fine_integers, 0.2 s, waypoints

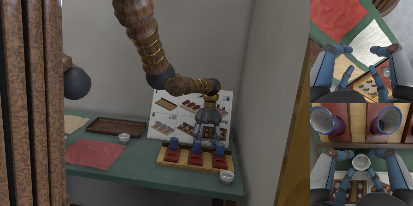R 754 -394 37, -10 -2 -100, 55 83 -7, 68, tips 0 -44 179, 43 0 179, 0 44 179, -44 0 179. L 449 301 199, 0 -1 -100, -98 -18 0, 79, tips 0 50 179, 49 0 179, 0 -49 179, -49 0 179. Base. Camera -587 -576 617, 91 31 -28, 34 -94 6
75375,-39355,3716,-8888,-29216,755,6809,0,-4356,17869,4334,19,17860,41,4414,17862,-4382,4,17859,44851,30069,19896,24129,-20065,81,7906,0,4963,17920,4904,-1,17866,0,-4903,17867,-4906,-1,17866,0,0,0

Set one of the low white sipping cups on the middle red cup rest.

75397,-39303,3589,-8892,-29223,750,6815,0,-4366,17868,4386,19,17838,41,4425,17856,-4443,4,17837,44861,30093,19885,24130,-20065,80,7937,0,4959,17926,4944,0,17876,0,-4943,17877,-4944,-2,17875,0,0,0
